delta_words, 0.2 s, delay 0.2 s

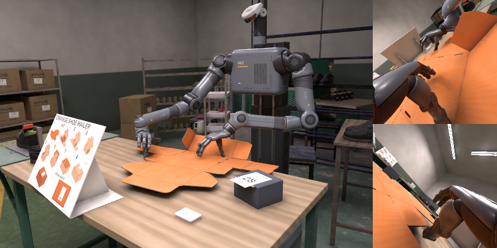R -204 401 1318, 4 61 -79, 19 -79 -59, 72, tips 17 3 124, 28 91 125, 6 91 124, -17 91 121. L 98 438 1361, -23 97 -5, 94 24 25, 96, tips 17 21 118, 29 -106 123, 6 -107 125, -18 -107 121. Base. Camera 1239, -1 21 98, 100 4 0

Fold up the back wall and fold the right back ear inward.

R right 0 tipaway 0 open 1t499499500i500500500m500500500r500500500 L right 1 down 3 near 1 tipnear 1 tipleft 2t500501500i500500501m500501500r500500500 B500500500
